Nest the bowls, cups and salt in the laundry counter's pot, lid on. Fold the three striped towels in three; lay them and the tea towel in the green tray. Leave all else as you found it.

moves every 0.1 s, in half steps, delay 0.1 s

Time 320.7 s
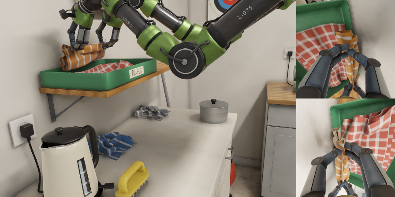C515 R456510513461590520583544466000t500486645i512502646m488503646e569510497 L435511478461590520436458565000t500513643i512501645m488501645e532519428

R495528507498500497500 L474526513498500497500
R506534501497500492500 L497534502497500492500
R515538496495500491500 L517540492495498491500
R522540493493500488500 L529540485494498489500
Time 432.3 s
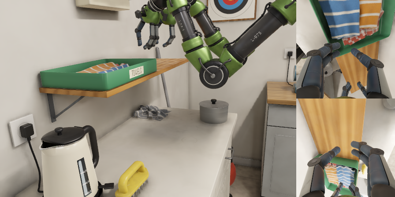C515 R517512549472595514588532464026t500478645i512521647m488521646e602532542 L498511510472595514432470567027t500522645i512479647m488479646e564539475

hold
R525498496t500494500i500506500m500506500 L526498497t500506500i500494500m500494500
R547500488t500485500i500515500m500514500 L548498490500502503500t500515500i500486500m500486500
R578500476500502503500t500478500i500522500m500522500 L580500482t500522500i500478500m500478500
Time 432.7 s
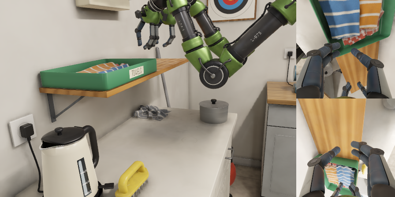C515 R519512549471595514588532464030t500476645i512523647m488524646e603533541 L499511510472595514432470567031t500525645i512476647m488476647e564540475

R600500469500504503500t500478500i500522500m500522500 L604500476500504503500t500522500i500478500m500478500
R616500466500506503500 L620504474500504503500
R622506467500506503500 L625508475500506503500
R618526472498506501500 L621526485501508502500
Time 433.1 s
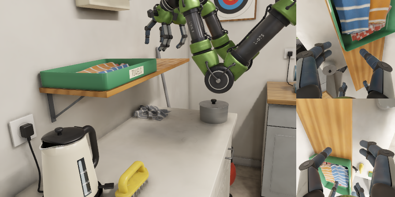C515 R531512545470594514587533463073t500454646i512544647m488545647e608538538 L511512506471594515434469568074t500547646i512455647m488455647e569544474

R608548478500506500500 L612548496502510499500
R588576492499506498500 L593576511503512495500
R571596502498508497500i500501500 L576596522504514492500
R554610511498508497500 L560610531505514491500
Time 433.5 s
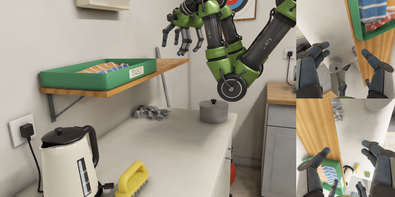C515 R547518540469594515585534460079t500451645i512547647m488547647e619547536 L529518504471594517437468571079t500549646i512452647m488452647e581552471

R547616514498508497500 L551616536507514489500
R538616519499506498500 L544618539508514491500
R529616520499506498500 L538616541507514492500
R517612525500506500500 L532614546508512497500
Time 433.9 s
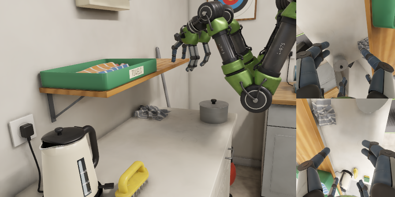C515 R555537542472595515584532456079t500451645i512548647m488548647e640559541 L538538510478595522442469575080t500549646i512452647m488452647e605563461

R505608529502508503500 L524612550507510499500
R493602533502506506500 L517612553508510501500
R487598536503506508500 L512610554508508504500
R481596538505506509500 L509608557509508505500
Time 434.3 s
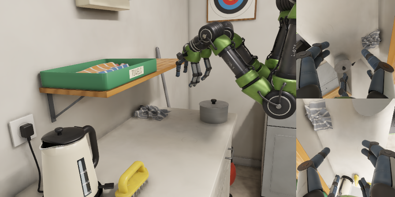C515 R556552546471594516582533453079t500451645i512548647m488548647e650562545 L541553517481594526445467577080t500549646i512452647m488452647e616565456

R478596540505506509500 L508604558509508505500
R475592543505506509500 L504600560509508505500
R473588550505506509500 L500596561509508505500
R470580559505506509500 L491584566508506507500
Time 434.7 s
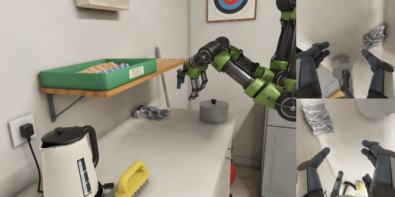C515 R552569553468593520579538451079t500451645i512548647m488548647e660564548 L542571527480593532450462578080t500549646i512452647m488452647e626565450

R468570569505506509500 L485574568508506507500
R468560576505504509500 L478560571508506507500
R467552580506504508500 L475552571509506505500
R466546583506504508500 L471544569509504505500
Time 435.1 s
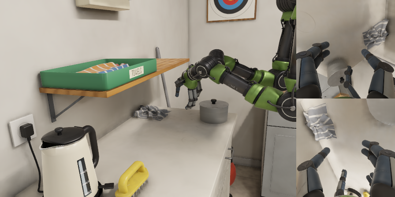C515 R547580564464591523575542450079t500451645i512548647m488548647e662564550 L540583538478591536454458578080t500549646i512452647m488452647e623565452

R466542583506504508500 L471542569508504504500
R466542583503504508500 L471540569507504505500
R466542583503504508500 L469540568507504505500
R466542583503506508500 L469538568507504505500
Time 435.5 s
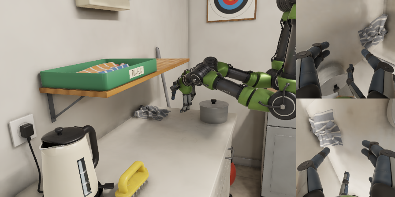C515 R542586576462589526573546450079t500451645i512548647m488548647e660564551 L536589548478589540456454577080t500549646i512452647m488452647e619565455

R468540582505506506500 L469538568508504504500
R468536579505504506500 L468534566508504504500
R470534575505504506500 L465530566
R472532571 L464528564505504503500
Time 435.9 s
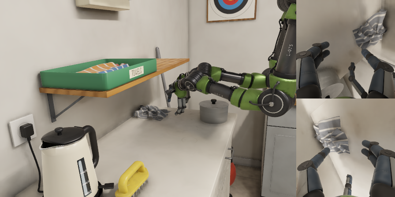C515 R536593589460587529570549449079t500451645i512548647m488548647e656564553 L531595559477587544459451577080t500549646i512452647m488452647e613564461

R474528567502504503500 L464524564
R477526564502504503500 L462520561504504502500
R479522560 L460518560504504502500
R481522556 L461516557
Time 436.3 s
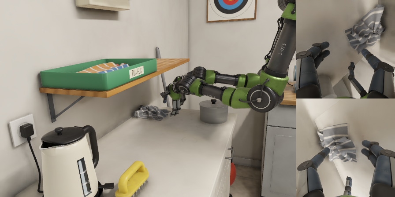C515 R532598600459586531568551448079t500451645i512548647m488548647e652563555 L525600569477586546461448576080t500549646i512452647m488452647e606562469

R479520555501502502500 L462514555502502503500
R480520552501502502500 L464514554502502503500
R481518551501504502500 L465512553502502503500
R485514542 L469510545
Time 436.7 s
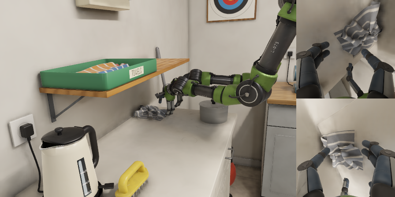C515 R529602609459585532567552448079t500451645i512548647m488548647e647561558 L519603578477585548463447576080t500549646i512452647m488452647e599558477

R489510534 L476508534
R493506521
L495500509
hold
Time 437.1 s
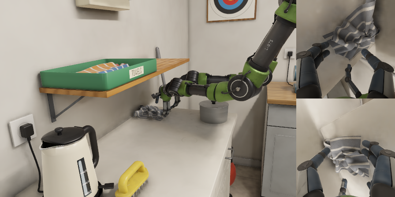C515 R526604615459585533567552447079t500451645i512548647m488548647e644560560 L515605585476584548464446576080t500549646i512452647m488452647e594555482

hold
hold
hold
hold
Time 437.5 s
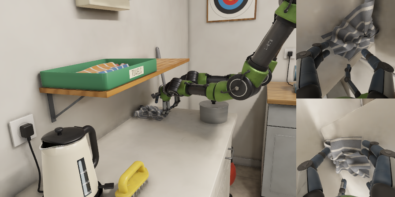C515 R526604616459585533566553447079t500451645i512548647m488548647e643560560 L514604585476584548464446576080t500549646i512452647m488452647e594554483

hold
R499498496 L502500496
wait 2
L500498497
hold
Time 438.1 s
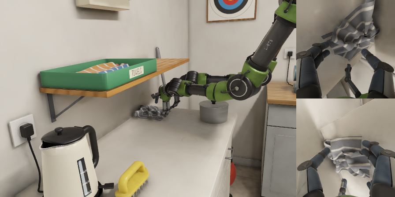C515 R526604615459585533566553447079t500451645i512548647m488548647e643560560 L514605585476584548464446576080t500549646i512452647m488452647e594554483

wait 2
R497502500 L499502498
R494506502499500498500 L499506498499500498500
R489512506498500497500 L494512499495498497500
R486514508496500495500 L493516501493496495500
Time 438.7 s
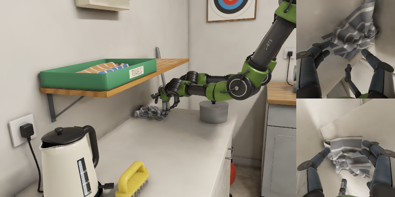C515 R526605615459585533566553447079t500451645i512548647m488548647e642559560 L514605585476584548464446576080t500549646i512452647m488452647e593554483

R483518511495500494500 L491518502492494496500
R482518509495500494500 L492518503491494495500
R482516509495500494500 L491516505492496496500
R486514508495500494500 L491512507492496496500
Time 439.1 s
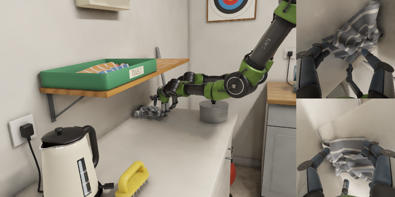C515 R523608617462587530568549445079t500451645i512548647m488548647e637557563 L512609586477587544460451577080t500549646i512452647m488452647e591552486

R486510508495500494500 L489510509492498496500
R488510507495500494500 L490510510492498496500
R489510506496500495500 L492510509
R494510502 L495510504496498498500
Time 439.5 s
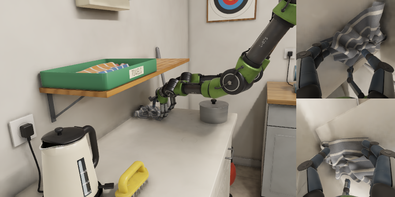C515 R520610619465589528570545444079t500451645i512548647m488548647e633555565 L510611587479589540458455579080t500549646i512452647m488452647e587549490

R496508501499500498500 L498508501
L502506499
R502502499
hold
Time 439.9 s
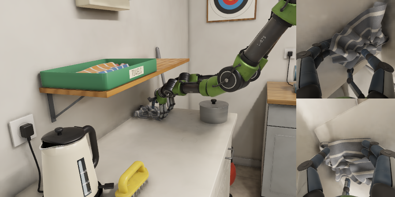C515 R519611619466590527570544444079t500451645i512547647m488548647e631554565 L510612588479590538457456579079t500549646i512453647m488453646e587548491

Li500499500
Rm500501500
R502502499
Li500498500m500498500
Ri500502500m500502500 L503502498
R506502495 L505502491
R513502490 L508502481
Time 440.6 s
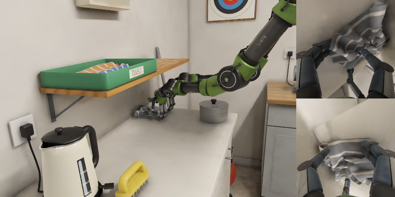C515 R519611619466590527570543444079t500451645i512547647m488547646e631554565 L510612588479590538457457579079t500549646i512453646m488453646e586547491

R522502483 L512502467
R529502479 L516502456500498500500i500497500m500497500
R534502475i500503499m500503500 L519502449
R534502473 L519502447
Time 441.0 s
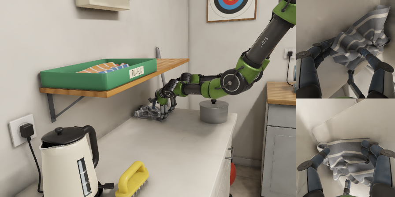C515 R523612617466590527570544444078t500451645i512546647m488547646e635556563 L511612583479590538457457579079t500549646i512453646m488453646e590551487

R533502471i500504500 L517502448500498500500i500496501m500496501
R530502471m500504500 L515502448
R526502469 L512504447500498500500
R524502466499498498500i500503500 L511504446i500497500
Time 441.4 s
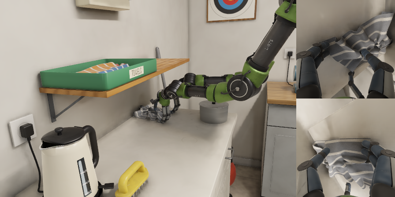C515 R527611612466590527570544444079t500451645i512547646m488547646e641559561 L513612575478590538456457579079t500549646i512452647m488453647e594555480

R521502463 L509506444499498498500
R517504461m500504500 L508506445499498498500
R517502461499498498500 L506506444i500496499m500496499
R517502461499498498500i500503500 L506506444499498498500
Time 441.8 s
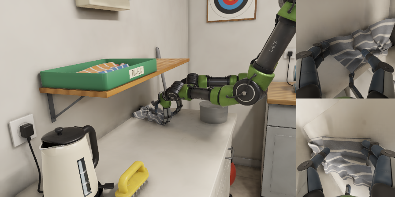C515 R529612607466590526571543444079t500451645i512548646m488548646e643560559 L514612568479590537455457578079t500549646i512453647m488453647e597558476

R517504461 L508504445499498498500m500495499
R517504461499498498500 L506504447497498500500
R517502461499498498500i500503501 L506504447497498500500i500496500
R517504461499496498500 L506504447497498500500
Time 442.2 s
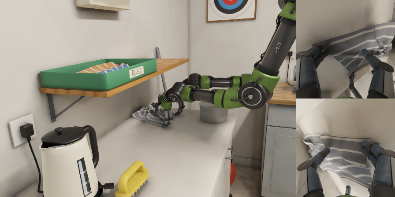C515 R532612601467591525572541444080t500451645i512548646m488548646e647561557 L514612559479591535453459578080t500549646i512452646m488452646e601560471

R515502468m500504501 L505504452
R513504474 L504504463
R508504484 L504504476
Rm500503500
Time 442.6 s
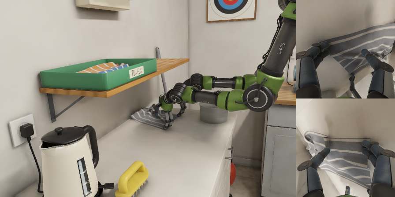C515 R533611597467591524573541445080t500451645i512548647m488548647e649562556 L514612553479591535453459578081t500549646i512451646m488451646e603561468

R503504495
hold
Ri500503499
Rm500503499 Li500498501m500497501
R502504496 L502504496
R501504489 L498504488500498500500
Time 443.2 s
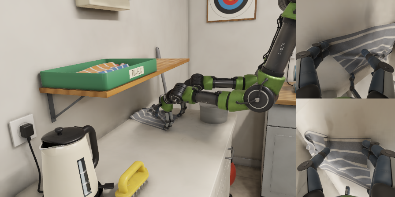C515 R533612596467591524573541445080t500451645i512549646m488548647e649562555 L514612552479591534453460578080t500549646i512452647m488451647e603561467

R500502477502498499500i500502500 L494504479i500498500m500497500
R499502463 L488504466500496500500m500497500
R499502450500496500500 L484504457500496500500
R498502443500496500500 L480504449500496500500
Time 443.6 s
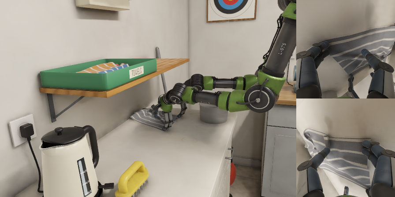C515 R533612593468592524574540446080t500451645i512549646m488548646e649562555 L513612550479592534451460578080t500549646i512452647m488452647e603562466

R497502438500496500500 L479504445500496500500
R497502438499496498500 L479504445500496500500
R496502437499494498500 L479504445500496500500
R496502437 L479504445498496501500
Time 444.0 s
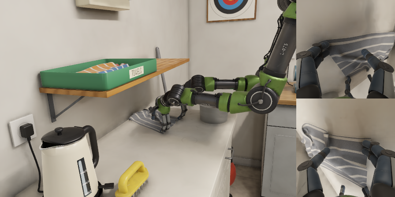C515 R532612582468592522576539448080t500451645i512549646m488549646e650562553 L509612541478592533449460576080t500549646i512452647m488452647e604562464

R496502437500494500500i500501501 L481504444498494501500i500497499m500497499
R496502437m500502501 L484504444498494501500
R497502438500496500500 L485504443499494498500
R499502437500496500500 L487504442499494498500
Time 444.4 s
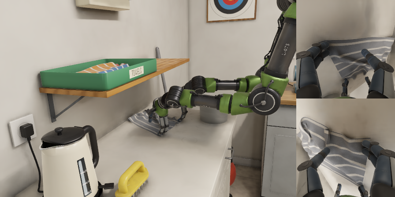C515 R531612573467592521577539450080t500451645i512548647m488548647e649562551 L506612533477592532447461575080t500549646i512452646m488452646e604562462

R499504437500494500500m500502500 L488504440499494498500
R499504437 L491504438500494500500
R497504438499494498500i500501500m500502500 L494504438500494500500
R497502438 L496502437500494500500i500498501m500498501
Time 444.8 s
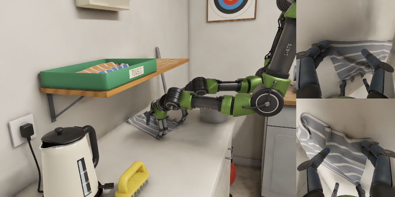C515 R530612565467592521579539452079t500451645i512548647m488548647e649562549 L504613525477592531444462574080t500549646i512452646m488452646e605563460

R497502438497496500500 L496502437498492501500
R499502437500496500500i500502499 L497504438498492501500
R501502438500496500500 L501504438497492500500
R506502439500496500500 L506504439499494498500m500498500
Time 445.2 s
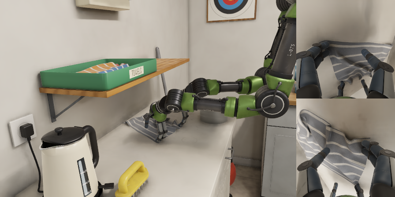C515 R530612555468593519580538453079t500451645i512548647m488548647e648562548 L502613515476592529441462571080t500549646i512452647m488452647e607563458

R510502441499496498500 L511504437499494498500
R516502446 L521504443499494498500
R524502450499496498500 L531504445499494498500
R532502457499498498500m500503499 L538504452m500497500
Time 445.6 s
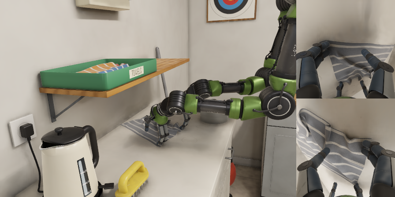C515 R531612546468593518581537455079t500451645i512549646m488547647e648562545 L504613505476593527438463569079t500549646i512453647m488452647e612564455

R537502463 L545504454497496500500
R541504468498500497500m500504499 L550504460496496498500
R543502471i500500501m500503500 L551504462
R543502474 L554504465i500496499
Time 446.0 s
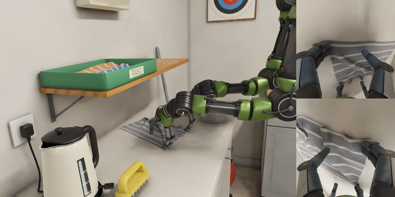C515 R536612541469594517582535455080t500451645i512548646m488548646e651562545 L510613499476594526437465569079t500549646i512453647m488452647e618565453

R544502475499500498500 L555504466499498498500
R544502478499500498500 L558504470
R544502478i500502500 L559504471499498498500
R545502480499500498500 L559504471499500498500m500496500
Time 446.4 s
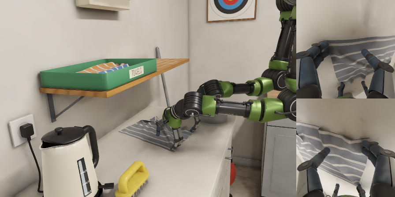C515 R543613536470594516582534455079t500451645i512547647m488549646e657563545 L518613493476594524435466568080t500549646i512451646m488453647e628565451

R545502480i500503500 L560504473499500498500
R546502481 L560504473
R546502481m500501501 L559504474499500498500
R539502485500500497500 L551504477i500498501
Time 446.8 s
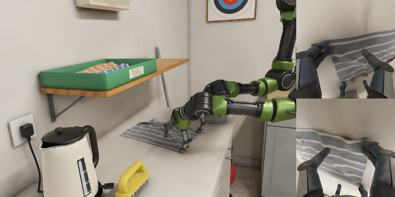C515 R550613533471594516583533454079t500451645i512547647m488549646e661564546 L527613489477594524435467568080t500549646i512451646m488453647e636564449

R531502488 L540504483
R519502492 L527504489i500499501
R512502496500500500500i500503499 Lm500496500
hold
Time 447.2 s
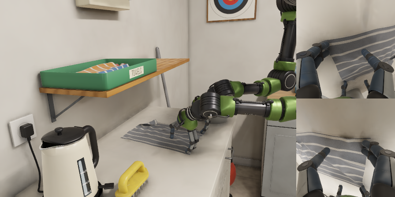C515 R553613531472595515583532454079t500451645i512548647m488547647e663564547 L531613487477595523435468569080t500549646i512452647m488452647e640563449

hold
R503502500 Li500497500
Ri500501500m500503499 Lm500495500
hold
R510502497500500500500m500504499 L512504496499500498500i500496500
R518502494499500498500i500500501 L521504491498498497500
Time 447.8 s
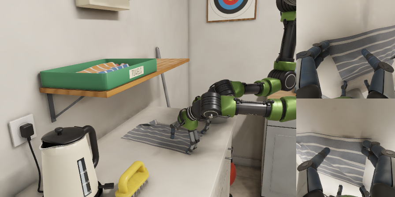C515 R553613531472595515583532454080t500451645i512549646m488548646e664564547 L532613487477595523435468569079t500549646i512453647m488452647e641563449

R531504488498500494500 L532506485496496495500
R540504483497500492500 L542506482495494494500
R546504481495500491500 L547508478495494494500i500496499
R548504480495500491500 L548508477494494492500m500496499
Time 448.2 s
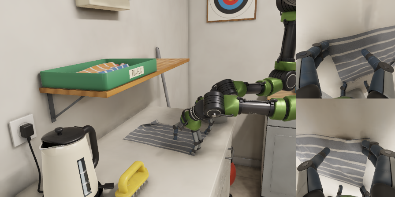C515 R558613529475596513584528454079t500451645i512547647m488549646e666565548 L537614484480596520432472568080t500549646i512452647m488451647e645562448

R542504482m500502501 L541508480
R533504487498500494500m500501501 L534506485496496495500
R521504491i500502500 Li500498500m500497500
Rm500501500
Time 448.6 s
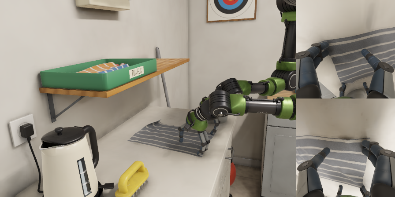C515 R564614526478597512585525453079t500451645i512548647m488548647e668565549 L541614481482597517430475567081t500549646i512451646m488450646e649562448

hold
Li500498501m500498501
Li500499501m500499501
hold
R501500502 L504504499
R498494501502500503500i500503499
